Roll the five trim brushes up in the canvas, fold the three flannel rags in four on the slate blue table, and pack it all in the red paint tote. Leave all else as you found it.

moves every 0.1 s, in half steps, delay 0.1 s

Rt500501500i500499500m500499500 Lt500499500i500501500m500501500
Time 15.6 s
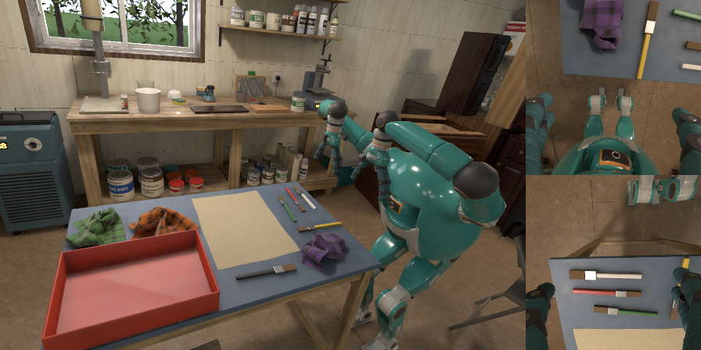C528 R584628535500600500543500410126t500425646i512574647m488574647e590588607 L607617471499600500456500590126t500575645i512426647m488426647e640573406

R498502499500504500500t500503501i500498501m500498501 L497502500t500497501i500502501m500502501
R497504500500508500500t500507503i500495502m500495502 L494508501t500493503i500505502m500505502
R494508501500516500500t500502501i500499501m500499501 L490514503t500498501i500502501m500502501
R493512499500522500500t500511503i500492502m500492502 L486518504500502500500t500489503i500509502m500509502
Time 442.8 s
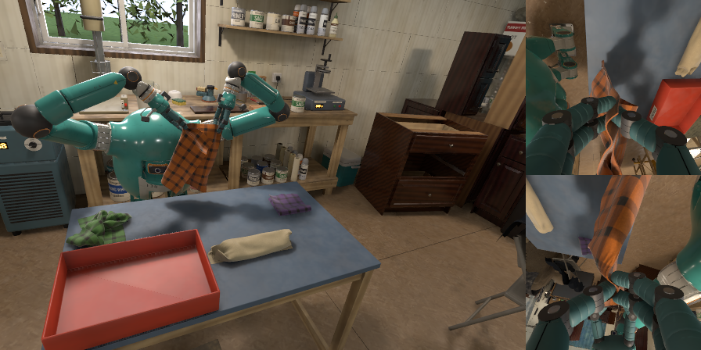C528 R437593508569569522452521585000t500493644i512506646m488505645e346579447 L467598524480593470544481412000t500504643i512495645m488494646e529586575

R497508523502506494500 L499490520505498484500
R500504513 L501494511502500491500
hold
R500500500 Li500513494
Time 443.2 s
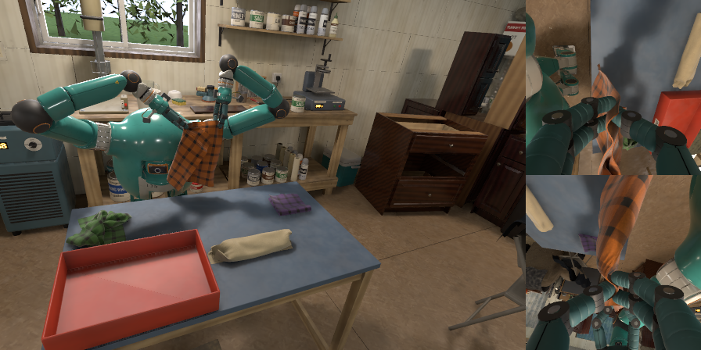C528 R436595514573565520457521588000t500493644i512506646m488505645e346576448 L467595529493596473542479412000t500504643i512495645m488494646e527581568

hold
hold
R500500500500502500500
hold
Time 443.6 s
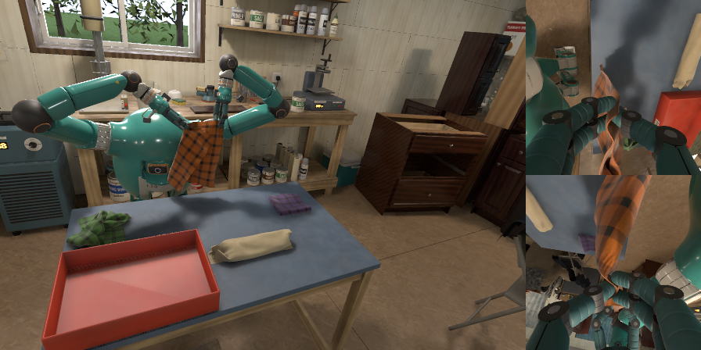C528 R436595514573565520457521588000t500493644i512506646m488505645e346576448 L467595529493596474542479412000t500504643i512495644m488494646e527581568

hold
hold
hold
hold
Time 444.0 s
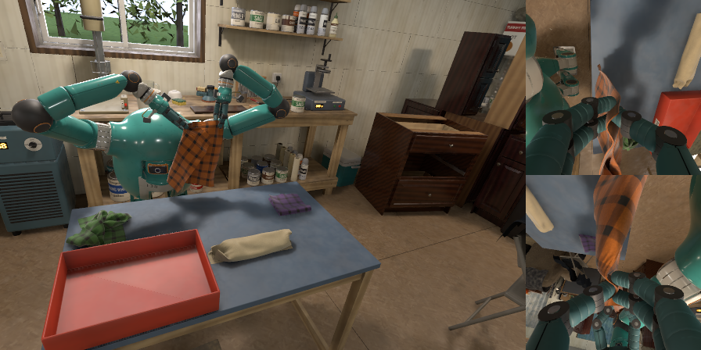C528 R436595514573565520458521588000t500493644i512506646m488505645e346576448 L467595529493596474542479412000t500504643i512495644m488494646e527581568

hold
hold
hold
hold
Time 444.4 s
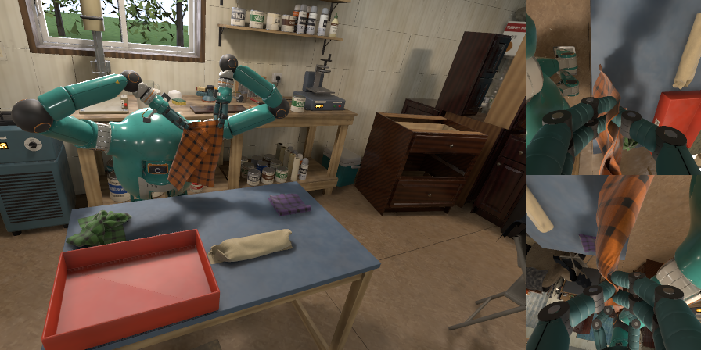C528 R436595514573565520458521588000t500493644i512506646m488505645e346576448 L467595529493596474542479412000t500504643i512495644m488494646e527581568

hold
hold
hold
R502510494502500501500e494504498 L504510495
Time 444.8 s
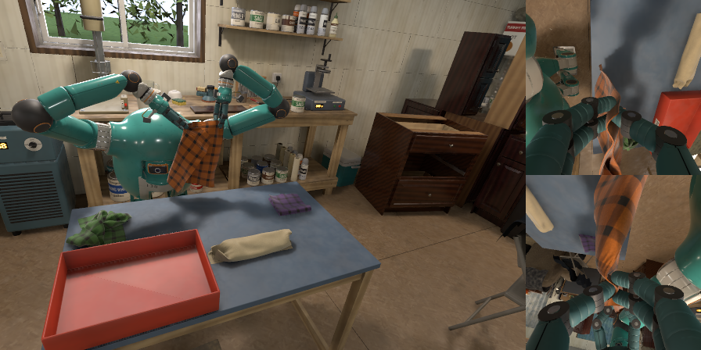C528 R436595514573565520458521588000t500493644i512506646m488505645e346576448 L467595529493596474542479412000t500504643i512495644m488494646e527581568

R504522488e494510495 L507524491502500501500
R509536482503500502500e496520489 L512536484504500501500
R513544477504500501500 L516544480504500501500
R514546470503500502500 L520544472504498501500
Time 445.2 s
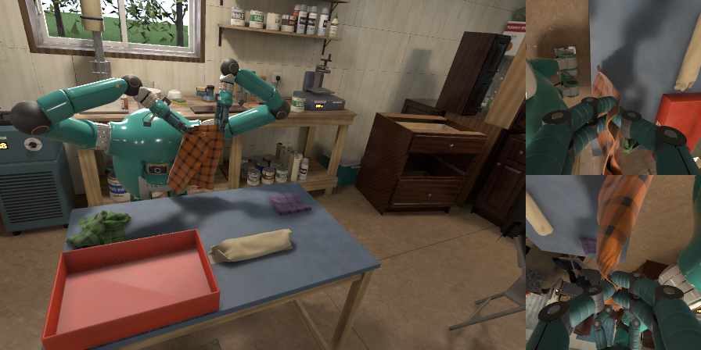C528 R438601511572566521457519588000t500493644i512506646m488505645e345580446 L469601527493597476542481411000t500504643i512495644m488494646e529585571

R514540466502500504500 L522540466504498501500
R518534458502500504500 L520536462506500499500
R519532456502502504500 L521534458504500498500
R519532456502502504500 L520530455504500498500e503504490
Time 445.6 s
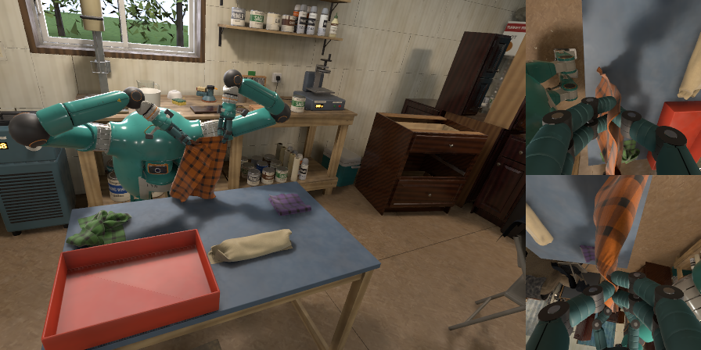C528 R441609503571567522457516589000t500493644i512506646m488505645e345588443 L474610519493598479543484411000t500504643i512495644m488494646e530588571

R521530458502500504500 L521530458
R521530458502500507500 L521530458504498498500
R520530455502502507500 L520530455506498499500
R520530455502502507500e507518495 L520530455506500499500
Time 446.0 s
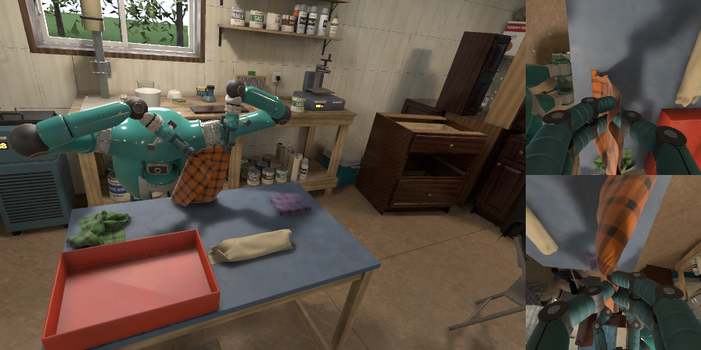C528 R446616494568570523457513589000t500493644i512506646m488505645e346594440 L478616510493598483543487411000t500504643i512495644m488494646e531589567

R519528456502500507500e504516495 L519530456504500498500
R519528459502500507500 L521530458504500498500
R521530458502502507500 L521530458504500501500
R519530456501502506500 L521530458504498501500
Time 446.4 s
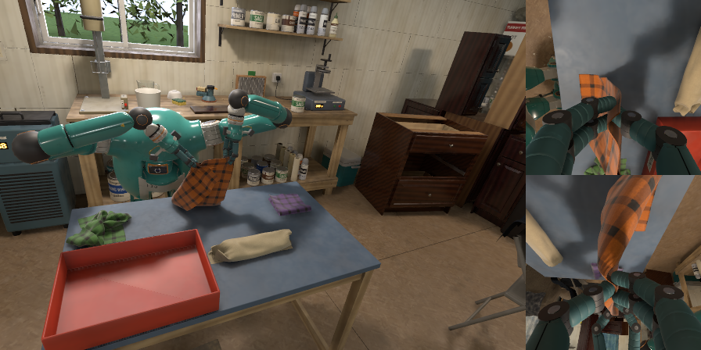C528 R450621486565572524456509590000t500493644i512506646m488505645e347597440 L482622502494599486543490410000t500504643i512495644m488494646e531591562

R518532458501500506500 L519532459504498498500
R518534461499500507500 L518536461504500498500
R518536461499500507500 L518536461
R518536461498500506500 L518538461e499506482
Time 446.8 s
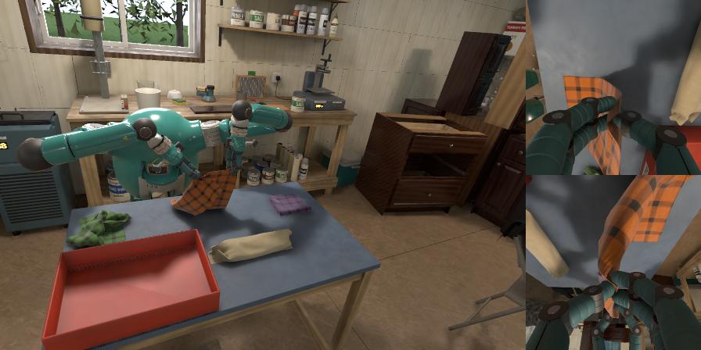C528 R454629476561576524456506590000t500493644i512506646m488505645e351604438 L487630492494599490543494410000t500504643i512495644m488494646e531594555

R517536462498502506500 L517538462501500498500
R516538464498502506500 L516538464
R517542465498500506500 L517542465
R516542467497500508500e516508500 L516542467
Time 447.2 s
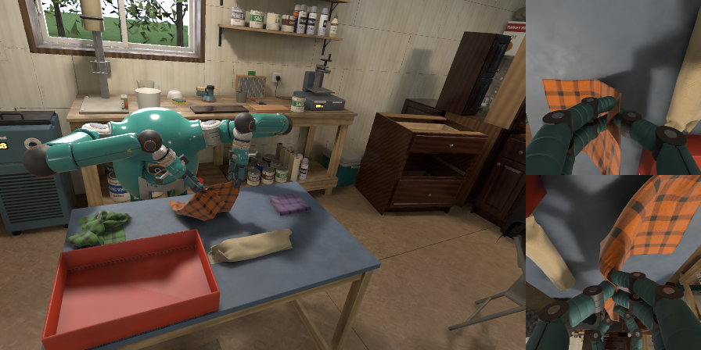C528 R458637469558578523457505590000t500493644i512506646m488505645e353606438 L490637485494599491543495410000t500504643i512495644m488494646e531595551

R514544470497502508500 L515544468
R514542470497502508500 L515544471
R514544470495500509500 L514546473
R513548474495500509500 L513548474
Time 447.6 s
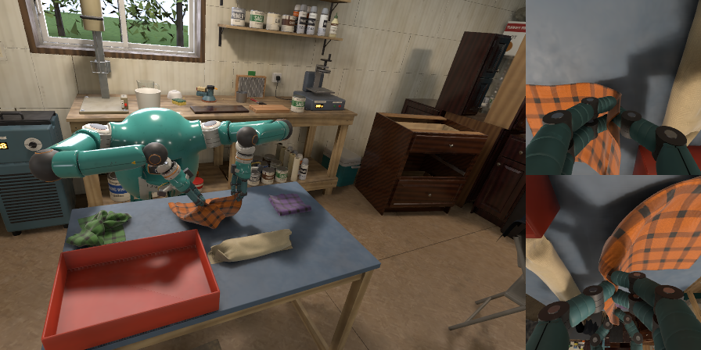C528 R461646462554582521457505590000t500493644i512506646m488505645e357609438 L494646478494599491543494410000t500504643i512495644m488494646e532600547

R511548476494502508500 L511550476
R510548477493502509500 L510550477
R509548479493500509500 L511548480498500499500
R508540483494500508500 L510540485e499508492
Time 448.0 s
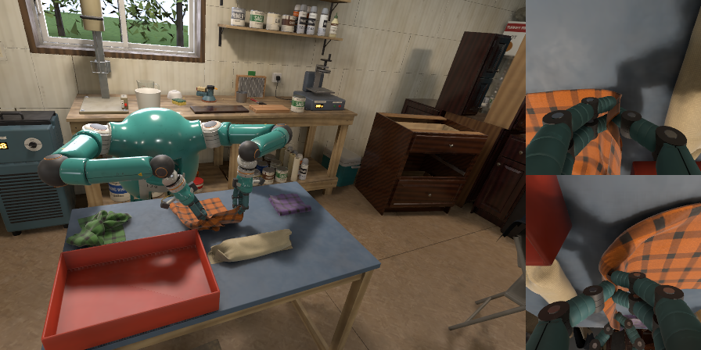C528 R464657456548586518457506590000t500493644i512506646m488505645e362613438 L496657472494599491543494410000t500504643i512495644m488494646e532604544

R506528487 L506530489498500499500
R502512494499502502500 L502514494
R498504499 L501504498
hold
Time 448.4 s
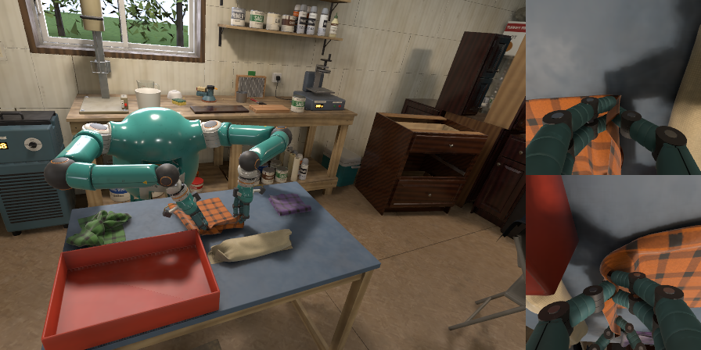C528 R465663454545588515457507590000t500493644i512506646m488505645e365615439 L497664469495599490543493410000t500504643i512495644m488494646e532606542

hold
R500500500 L503498500
Rt500513493i500490495m500491495 L502498497t500489494i500508496m500510495
Rt500502499i500500499m500500499 L502500497t500501500i500499500m500500499
Rt500494502i500506501m500507501 L502500497t500509503i500493502m500494501
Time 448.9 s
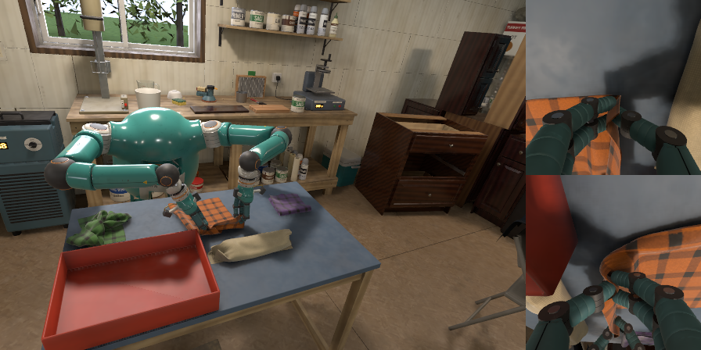C528 R465663454545588515457507590000t500493644i512506646m488505645e365615438 L498663469495599490543493410000t500504643i512495644m488494646e531606542

R499498502t500489502i500510501m500511501 L502500497t500513503i500489502m500490501
Rt500491502i500508501m500509502 L502498497i500491502m500492501
Rt500492501i500508501m500508501 L501498496t500509501i500492501m500492501
R499500502t500496500i500504500m500503500 L501500496t500503500i500496500m500496500
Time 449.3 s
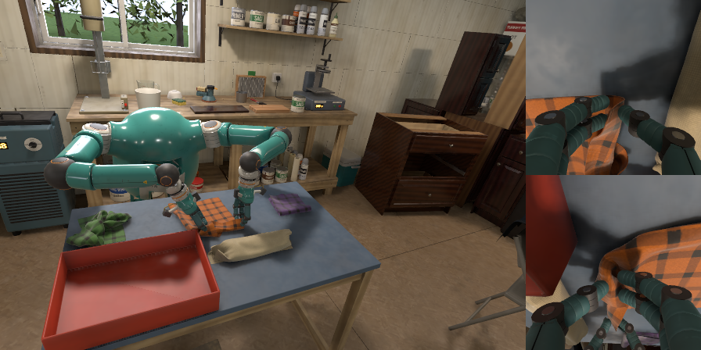C528 R465663454545588515457507590013t500484646i512515647m488515647e365615438 L499663468495599490543493410014t500516646i512485647m488485647e531606541

Rt500495500i500505500m500505500 L501500496t500505500i500495500m500495500
Ri500503500m500503500 L501500496t500503500
Rt500495500i500505500m500506500 L501500496t500505500i500494500m500495500
R499500502t500497500i500503500m500503500 L501500496t500503500i500497500
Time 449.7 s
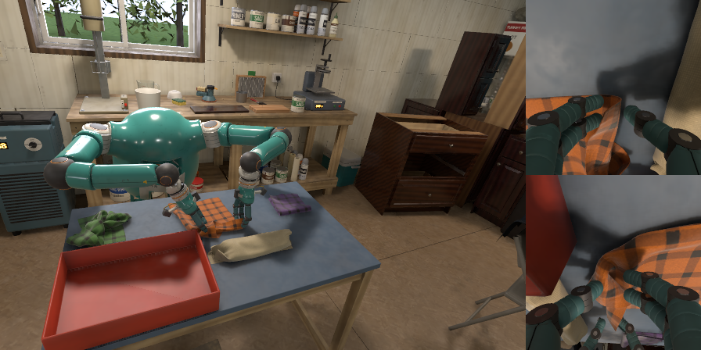C528 R465663454545588515457507590024t500479646i512520647m488520647e365615438 L499663467495599490543493410024t500521646i512480647m488480647e531606540

Rt500495500i500506500m500505500 L502500497t500505500i500495500m500494500
Ri500504500m500504500 L502500497i500496500m500496500
hold
hold
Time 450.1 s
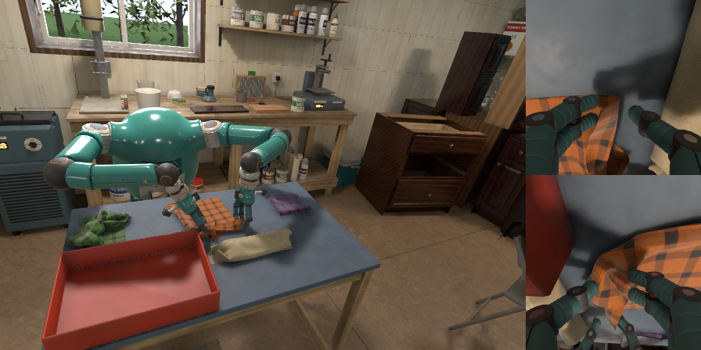C528 R465663454545588515457507590033t500474646i512525647m488524647e364615438 L499663466495599490543493410034t500526646i512476647m488475647e531606540

hold
hold
hold
hold
R498490499t500499500i500501500 L503488500t500501500i500499500m500499500
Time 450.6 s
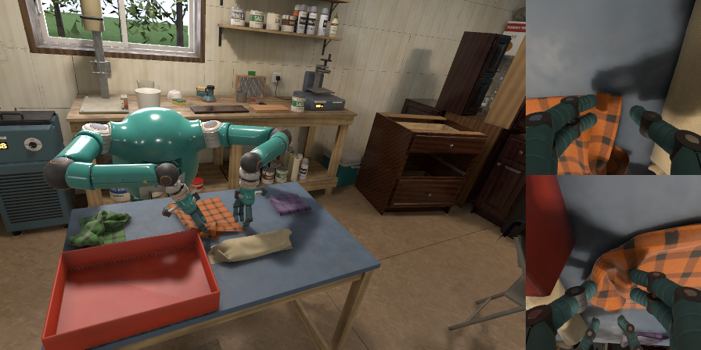C528 R465663454545588515457507590035t500473646i512526647m488526647e364615438 L499663466495599490543493410036t500527646i512474647m488474647e531606540

R496476499m500501500 L504476501t500503500i500497500m500497500
R491460498 L506462502
R491452498t500498500i500502500m500502500e492470501 L506452505t500503500i500497500m500497500
R493450502m500501500e493466502 L509448507
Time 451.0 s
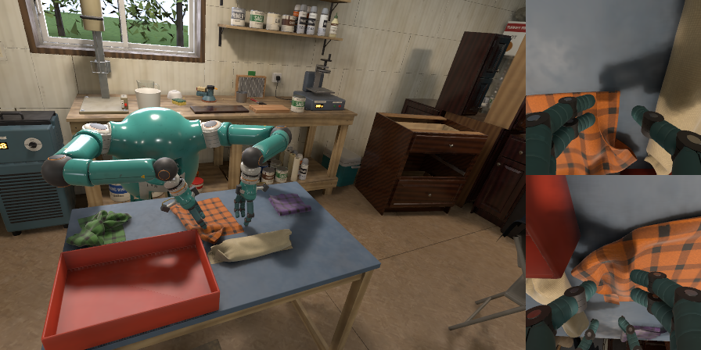C528 R463656454545588515457507590037t500472646i512527647m488527647e363611438 L500656467495599490543493410041t500530646i512471647m488471647e531604541

R497452508499500502500 L513450513t500503500i500497500m500497500
R506464518497498508500 L515458522499500504500
R516480528496498515500 L516466528498500509500t500503500i500497500m500497500
R524492537495498519500 L521472537499500512500t500503500i500497500m500497500
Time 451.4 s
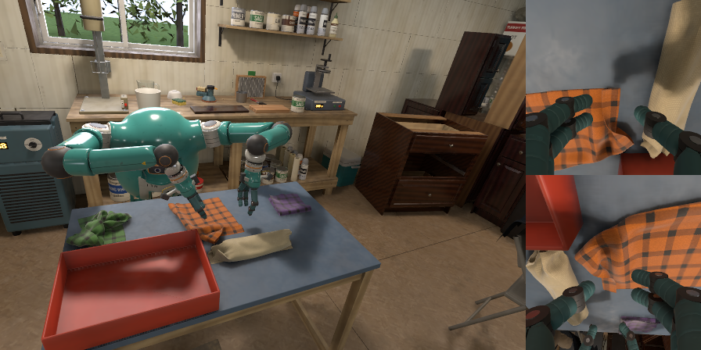C528 R464648457540591514456506589040t500471646i512528647m488527647e368605440 L503647471492599489543493410047t500533646i512468647m488469647e532601546

R527500540494500521500 L522476540497500513500t500503500i500497500m500497500
R529504544492500519500 L522478543497500513500t500503500i500497500m500496500
R531506545492498519500 L522478543497500513500t500503500i500497500
R532506546492498519500 L522478543499500512500t500503500i500496500m500496500
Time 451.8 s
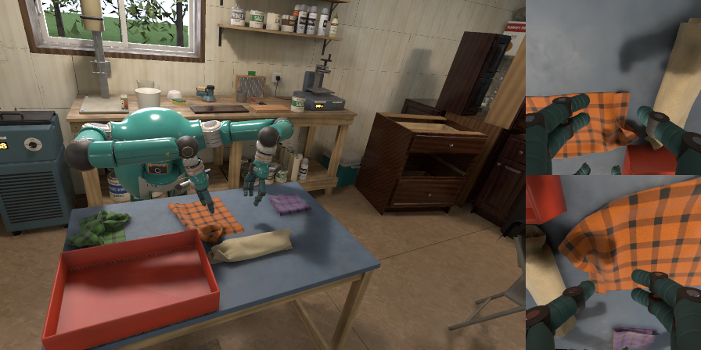C528 R469649465528595510455504589040t500471646i512528647m488527647e378601444 L507642479484598487544495410053t500536646i512466647m488465647e533600556

R532506546492498519500 L524478544499500512500t500503500
R531506545494498518500e568482546 L524478544497502513500t500504500i500496500m500497500
R531506545495500519500e564484551 L522478543497502513500m500497500
R531504545492500519500 L521478545499500512500t500503500i500497500m500496500
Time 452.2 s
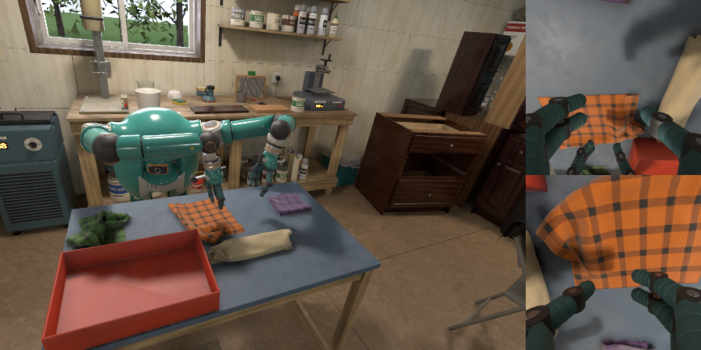C528 R476650475514599505453502588040t500471646i512528647m488527647e394598454 L511637489474596485543497410061t500539646i512462647m488462647e533598568

R531504545494498518500 L522478543499500512500t500503500i500497500
R524504537496498515500 L518482535498500509500
R516504525497500510500 L511488524499500507500
R509502512496500505500 L506494512
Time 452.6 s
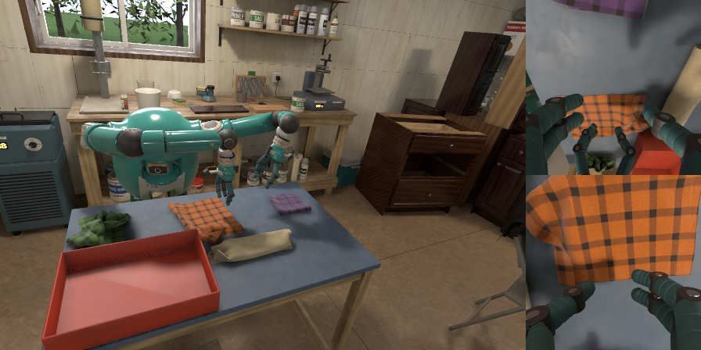C528 R481651483501600501452500588040t500471646i512528647m488527647e407597466 L515633497468593483544499410067t500542646i512459647m488459647e532597577

R503502502499500502500
R500500500 L500500500500500500500
R500500500
R500502500
R500508500
